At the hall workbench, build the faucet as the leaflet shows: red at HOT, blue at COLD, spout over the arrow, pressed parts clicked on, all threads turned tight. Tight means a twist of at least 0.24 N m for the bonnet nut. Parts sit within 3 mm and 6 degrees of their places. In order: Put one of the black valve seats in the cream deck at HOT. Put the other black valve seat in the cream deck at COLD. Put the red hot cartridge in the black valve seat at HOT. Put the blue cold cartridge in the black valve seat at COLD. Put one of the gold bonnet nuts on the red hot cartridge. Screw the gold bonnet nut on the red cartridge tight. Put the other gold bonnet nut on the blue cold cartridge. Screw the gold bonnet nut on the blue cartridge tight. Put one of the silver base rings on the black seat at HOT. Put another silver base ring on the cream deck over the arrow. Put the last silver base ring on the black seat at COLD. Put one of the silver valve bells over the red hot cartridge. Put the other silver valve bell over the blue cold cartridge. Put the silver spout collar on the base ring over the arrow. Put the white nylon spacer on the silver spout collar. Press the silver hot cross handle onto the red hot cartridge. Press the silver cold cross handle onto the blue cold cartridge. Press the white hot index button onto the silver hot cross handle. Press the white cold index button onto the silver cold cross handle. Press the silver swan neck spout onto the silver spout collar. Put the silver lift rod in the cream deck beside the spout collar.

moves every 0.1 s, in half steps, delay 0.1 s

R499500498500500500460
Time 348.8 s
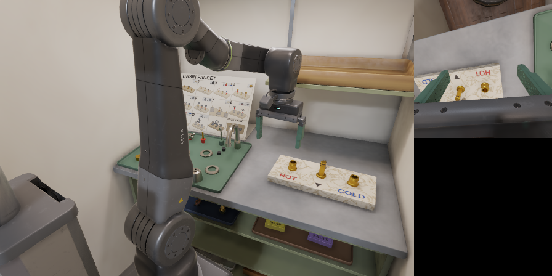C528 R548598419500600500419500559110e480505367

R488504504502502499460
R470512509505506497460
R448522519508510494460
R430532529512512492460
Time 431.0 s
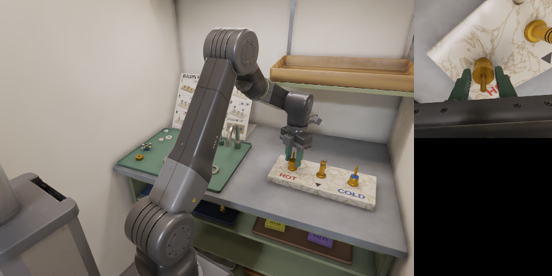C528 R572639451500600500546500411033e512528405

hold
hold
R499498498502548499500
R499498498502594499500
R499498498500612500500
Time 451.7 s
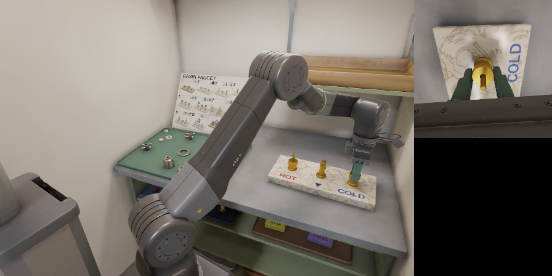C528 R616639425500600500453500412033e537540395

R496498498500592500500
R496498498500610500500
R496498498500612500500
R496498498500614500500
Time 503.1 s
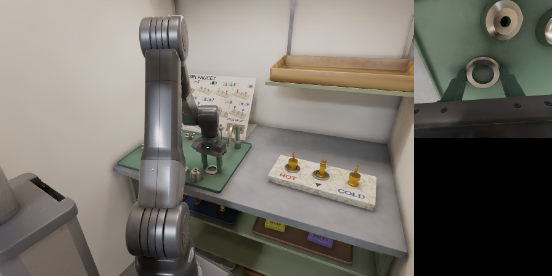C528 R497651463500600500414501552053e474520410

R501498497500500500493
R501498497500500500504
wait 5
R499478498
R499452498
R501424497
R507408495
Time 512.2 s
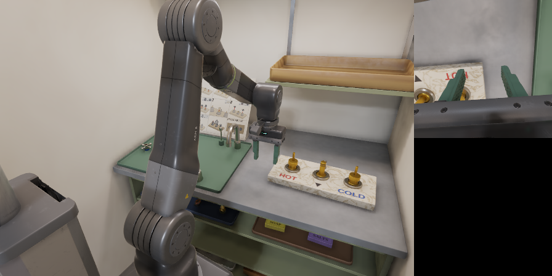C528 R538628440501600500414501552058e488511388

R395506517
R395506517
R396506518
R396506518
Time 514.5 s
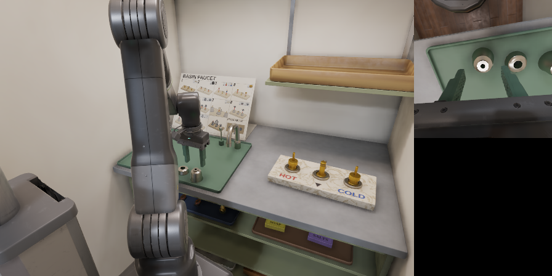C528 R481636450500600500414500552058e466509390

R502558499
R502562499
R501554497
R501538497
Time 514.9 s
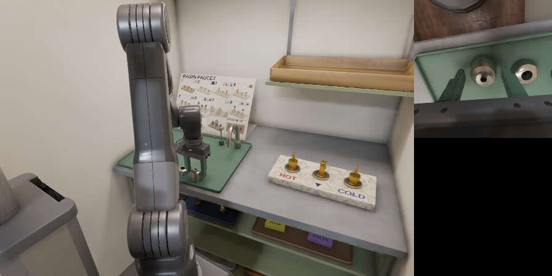C528 R482649450500600499414501552058e466514400

R499518498
hold
hold
R502498499500500500481
hold
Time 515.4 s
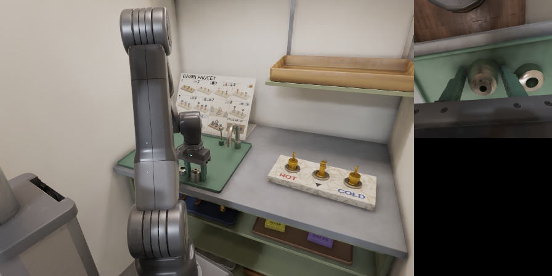C528 R482651450500600500414500552058e466515402

hold
hold
hold
hold
R501498497501500502493
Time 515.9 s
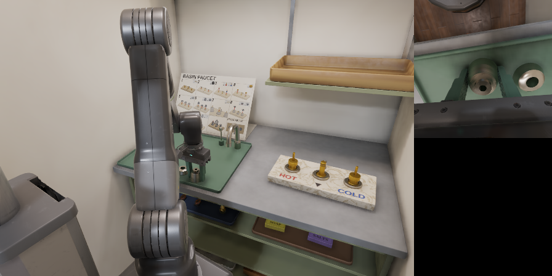C528 R482651450500600499414500552045e466515402

hold
hold
hold
R499476498
R504452499
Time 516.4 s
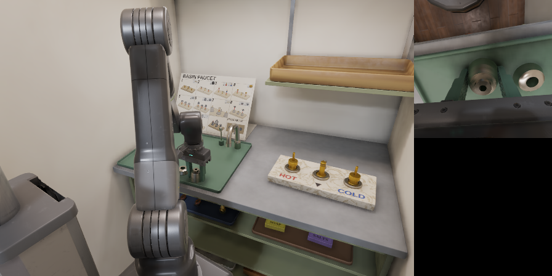C528 R482651450500600500414500552045e466514400

R528440498
R555440499
R580454500
R598470501
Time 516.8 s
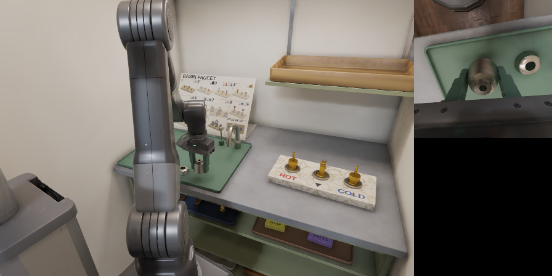C528 R490638450499600500414499552045e471510392

R608476501
R609476500
R609476500
R607478499
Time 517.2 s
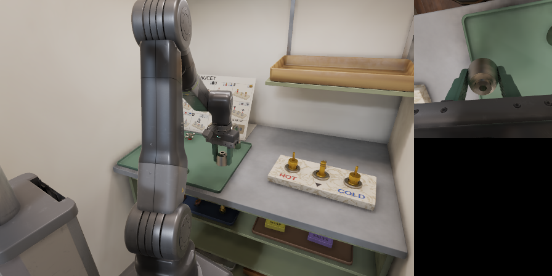C528 R513633451499600500414499552045e480511392

R607478499
R608476501
R608476501
R607478499
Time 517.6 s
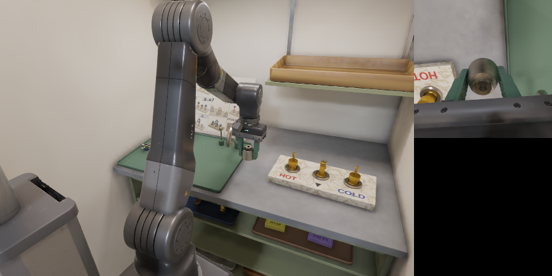C528 R537628451499600500414499552045e491514395

R607476499
R605476501
R605476501
R599482500
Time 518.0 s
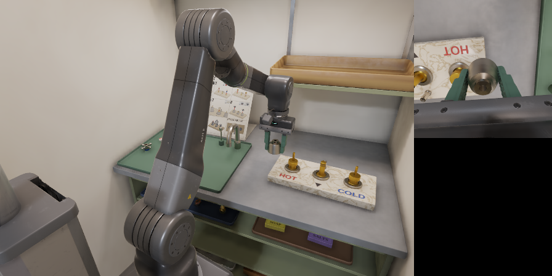C528 R560623451499600500414499552045e502519398

R567512498
R530546498
R507556500
R500548500
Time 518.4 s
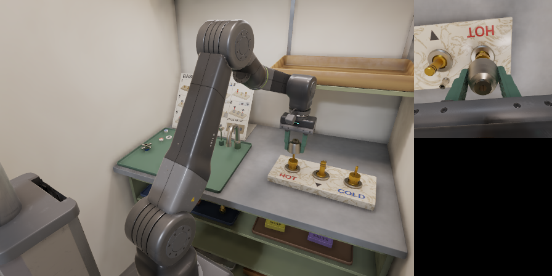C528 R573629451499600500414499551045e510525402

R497526499
R496508498
hold
hold
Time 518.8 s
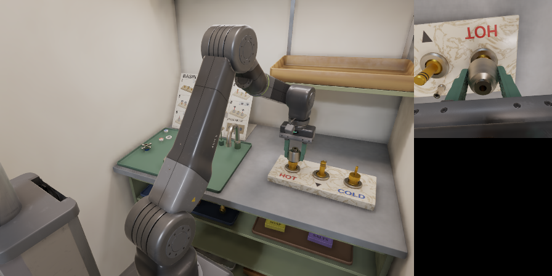C528 R573634451499600500414500552045e510526403

hold
hold
R497498499
hold
R497498499
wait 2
R497506499
R498516501
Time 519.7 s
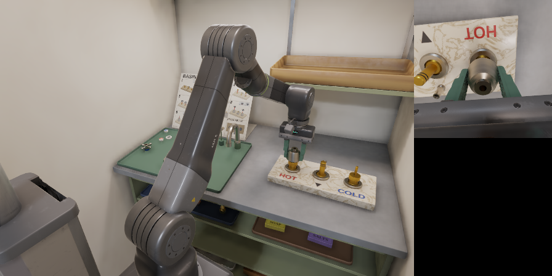C528 R572634451499600500414500552045e511526403

R500520500501500497500
R499516498
R497508499500500500500
R499502498
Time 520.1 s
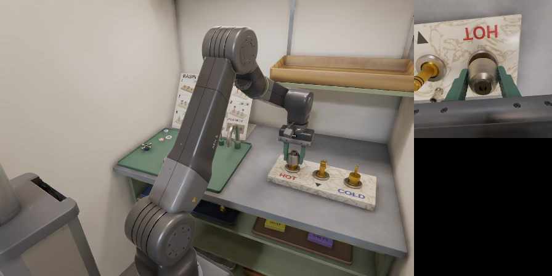C528 R572638451500600500414500552045e511527405

hold
hold
R497508499
R497516499
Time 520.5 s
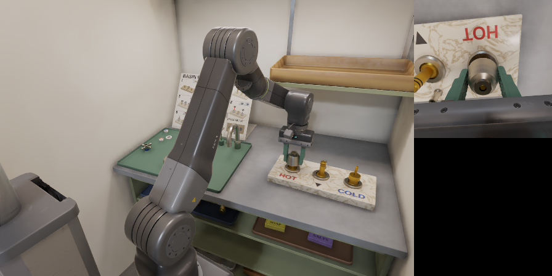C528 R572638451500600500414500552045e512527405

R499520498
R499518498
R499510498
hold
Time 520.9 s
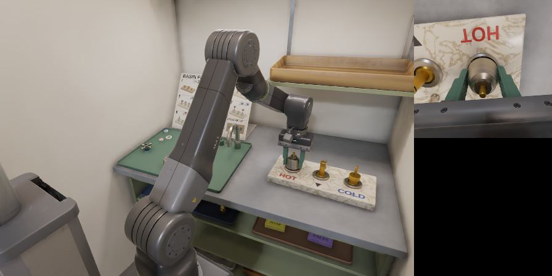C528 R572643451500600500414500552045e513529406

hold
R499498498500500500510
hold
hold
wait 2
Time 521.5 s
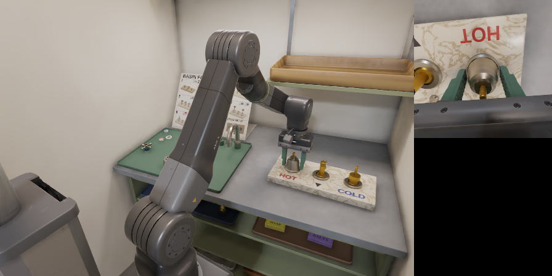C528 R572643451500600500414500552055e513529406

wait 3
R497476499
R497448499
R499418498
R493406500500500500503
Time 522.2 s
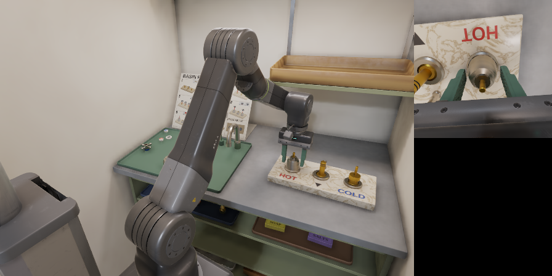C528 R572636451500600500414500552055e510525403

R463426506
R429460513
R405490517
R393504518
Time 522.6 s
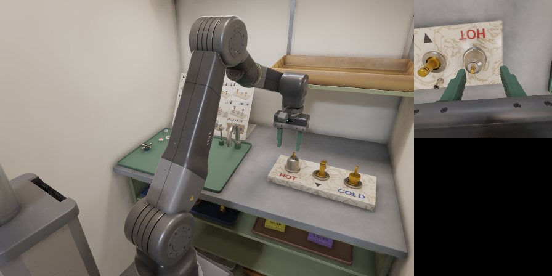C528 R562623453500600500414500552058e500519399

R390508517
R390506517
R390508517
R389508518
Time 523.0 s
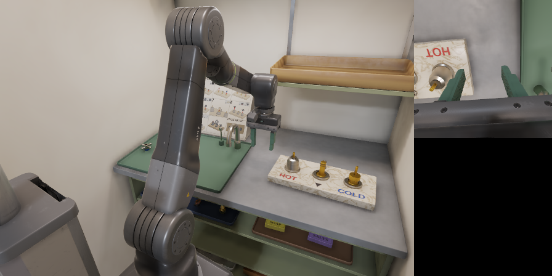C528 R538625458500600500414501552058e488515397

R392508519
R392508519
R392508519
R390506517
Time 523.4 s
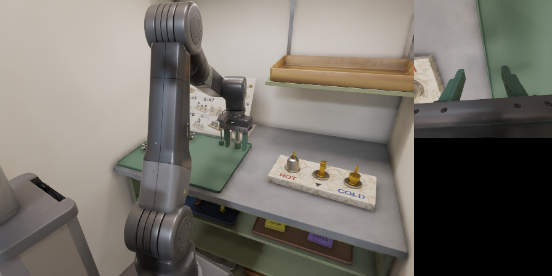C528 R515627462501600500414501552058e478513397

R390508517
R390508517
R392508519
R393508518
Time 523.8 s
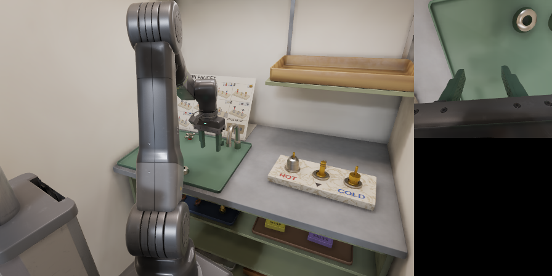C528 R490629467501600500414501552058e469513397

R393508518
R392508519
R392508519
R398508517
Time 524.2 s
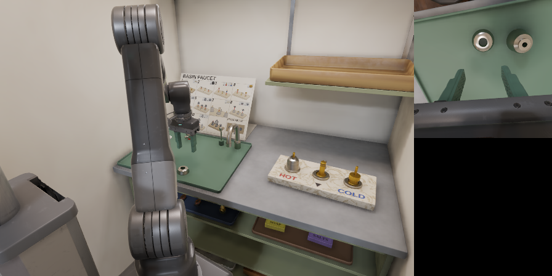C528 R467631472501600500414501552058e459514400

R423514512
R453518506
R480514502
hold
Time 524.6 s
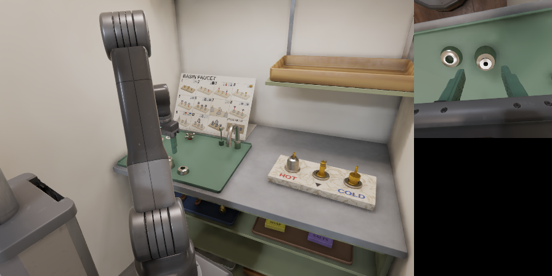C528 R452634474501600500414501552058e454516403

hold
hold
hold
hold
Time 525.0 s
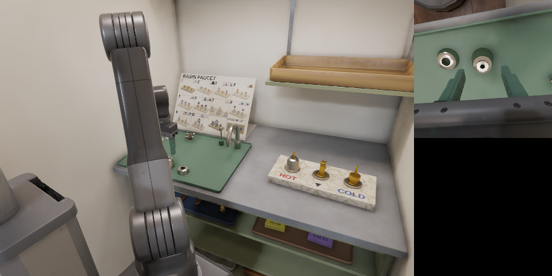C528 R452634474500600500414500552058e454516403

R503498498
hold
R502498496
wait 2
R501518497
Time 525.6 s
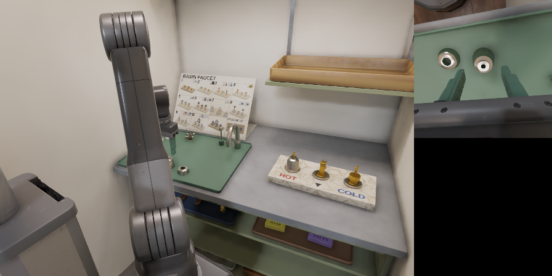C528 R452634474500600500414500552058e454516403

R501540497
R502558499
R502564499
R501554497
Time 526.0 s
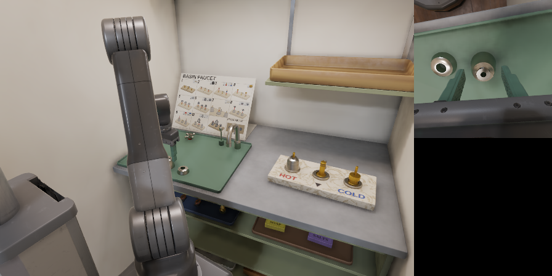C528 R452646474500600500414500552058e452521410

R501536497
R501518497
hold
hold
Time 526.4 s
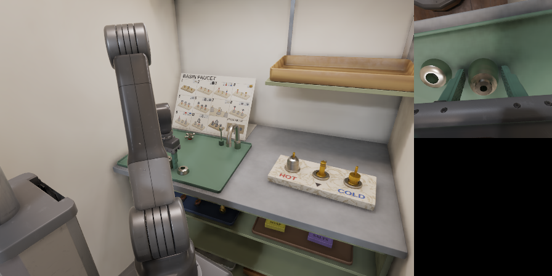C528 R452651474500600500414500552058e451523413

R501498497500500500480
hold
hold
hold
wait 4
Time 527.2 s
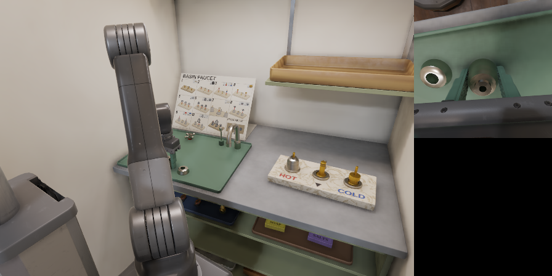C528 R452651474500600500414500552044e451523413

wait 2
R502476499
R505454497
R523442491
R547444484
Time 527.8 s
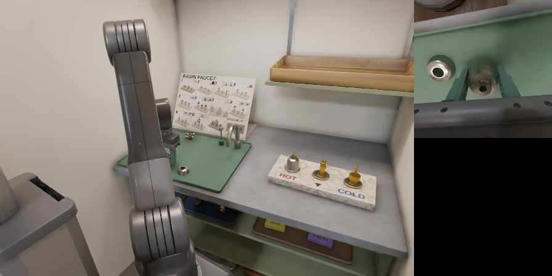C528 R454643473500600500414500552044e454519408

R576460477
R596478470
R602486468
R602486468
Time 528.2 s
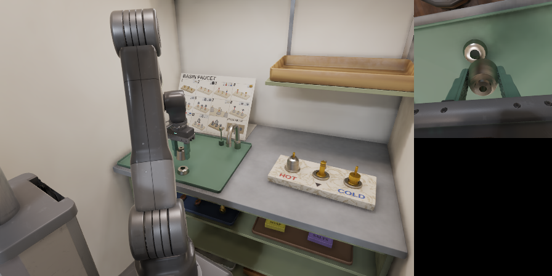C528 R473637468499600500414500552044e463515401

R602486468
R604488467
R604488467
R605486469
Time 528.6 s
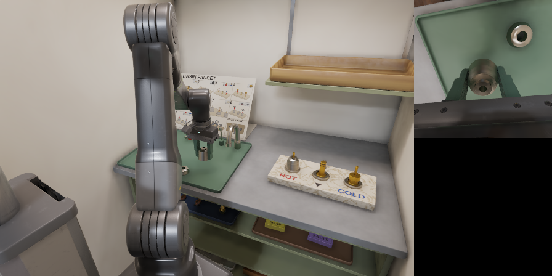C528 R495635461499600500414500552044e472513397

R603486470
R602486468
R602486468
R602486468
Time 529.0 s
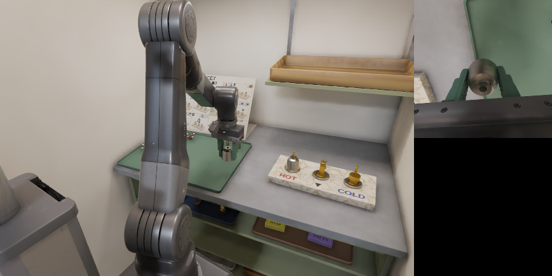C528 R518632454499600500414500552044e481512395

R602488468
R602488468
R602486468
R602486468
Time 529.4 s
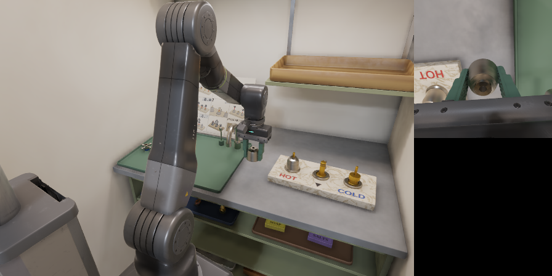C528 R540630447500600500414500552044e491514394

R600486470
R600488470
R600486470
R602486468
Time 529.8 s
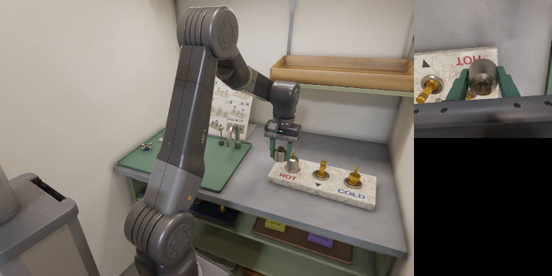C528 R563627441499600500414500552044e502517393

R600486470
R599488468
R599486468
R600486470
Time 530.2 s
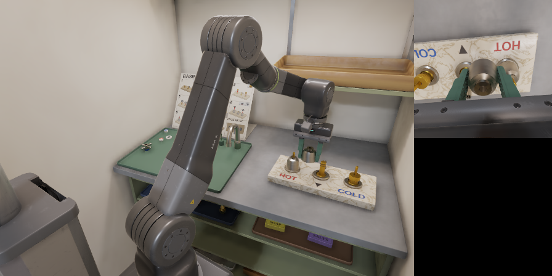C528 R585624434500600500414500552044e514522393

R600486470
R600486470
R600486470
R592492471
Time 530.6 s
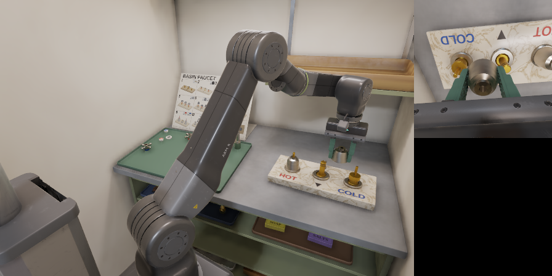C528 R608622427500600500414500552044e528531393

R560522481
R524550493
R503556501
R497546499
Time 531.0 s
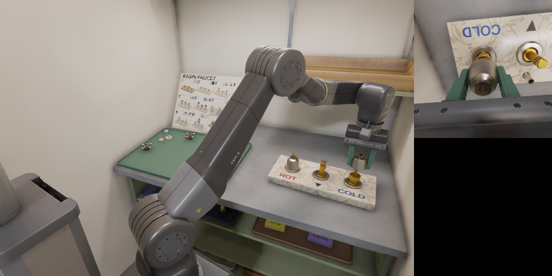C528 R616630425500600500414500552044e535538394

R496526498
hold
hold
hold
hold
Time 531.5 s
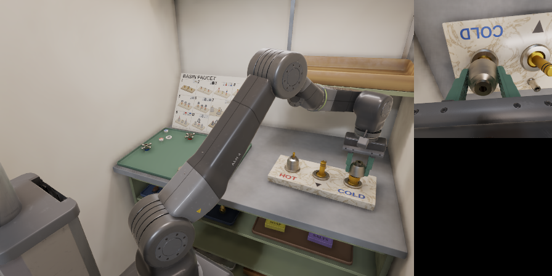C528 R616634424500600500414500552044e536539394

hold
R496498501
R494498502
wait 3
R497506499
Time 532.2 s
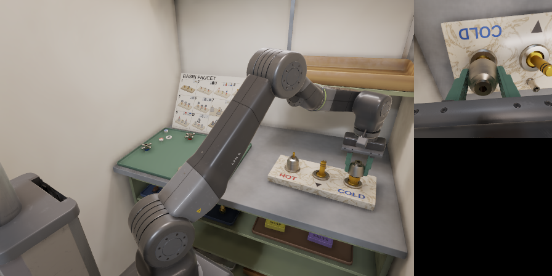C528 R616634425500600500414500552044e536539395

R496514501
R496518501
R497516499
R497510499
